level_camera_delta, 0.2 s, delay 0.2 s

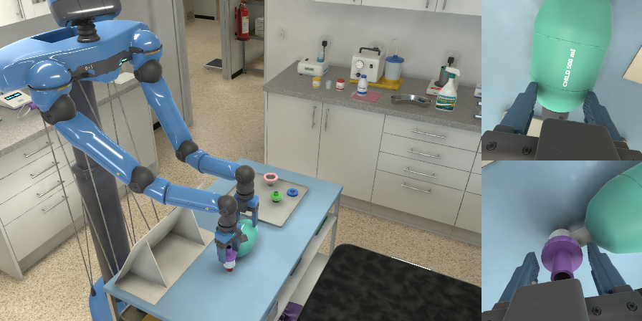R -68 1138 1189, 0 100 0, 64 0 77, 68. L -2 1122 1355, 0 100 0, -93 0 37, 64. Base. Camera 1222, -1 52 85, 100 2 0

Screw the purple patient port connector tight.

R500501500500500500472 L500501500500500500500 B500500500
